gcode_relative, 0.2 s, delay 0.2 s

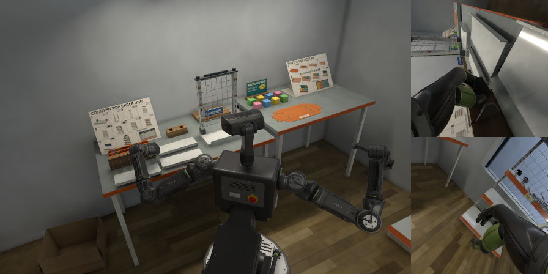R 289 -580 868, 7 -5 -100, 86 -50 8, 42, tips 15 18 124, 24 75 125, 6 75 125, -10 40 66, -21 39 59. L 213 652 791, 51 50 -70, -70 71 0, 1, tips 15 -38 125, 24 -54 126, 6 -54 126, -10 -40 67, -22 -39 60. Base. Camera -976 -238 1798, 78 34 -53, 36 -93 -7

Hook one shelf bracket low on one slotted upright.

T2 G91 G1 X-0.6 Y-0.8 Z3.0 A0.0 B0.0 C0.0 S0.0
T2 M100 (thumb) 1.0 -6.8 -3.1
T2 M100 (index) -1.1 2.0 -1.9
T2 M100 (middle) 0.2 3.4 -2.9
T2 M100 (ring) 0.0 0.1 -3.1
T2 M100 (little) 0.7 0.1 -2.3
